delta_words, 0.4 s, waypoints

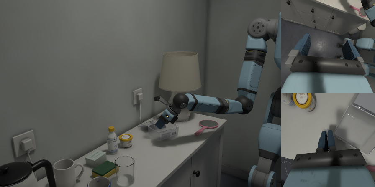R 82 542 1227, -59 79 17, 35 6 93, 5. L 547 325 854, -61 66 43, 54 -5 84, 94. Camera 647, -1 29 96, 100 3 0

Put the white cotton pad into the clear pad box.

R right 19 up 6 away 94 tipaway 1 cw 15 tipright 6 open 2 L right 0
